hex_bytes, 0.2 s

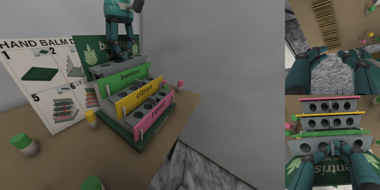R -65 62 342, -2 100 -2, -62 -3 -78, 2, tips 0 -10 145, 12 9 147, -12 9 147. L -427 -50 -148, -1 100 -1, 85 1 52, 26, tips 0 22 145, 12 -21 146, -12 -21 147. Base. Head -30 33. Camera 291, 0 55 84, 100 0 0

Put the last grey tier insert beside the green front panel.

7F97FA88B800800800FFF800800800800800800800800800800800800800800800CA8800800800800800800800800800800800800800800
